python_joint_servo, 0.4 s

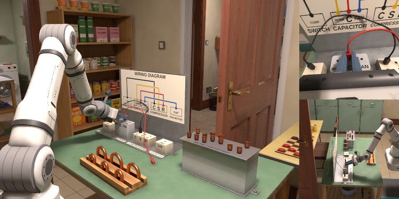R joints -42 35 110 -119 42 146, 636 343 923, 90 3 -43, 3 -100 0, 11. Torso joints 423. Base. Camera -118 -631 1296, 67 70 -23, 72 -69 -1
arm.servo_j([-0.731, 0.609, 1.921, -2.079, 0.727, 2.557])
arm.gripper.move(0.011)
torso.move(0.423)
base.move(0.000, 0.000, 0.000)

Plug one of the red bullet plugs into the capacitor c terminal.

arm.servo_j([-0.727, 0.652, 1.914, -2.113, 0.739, 2.600])
arm.gripper.move(0.000)
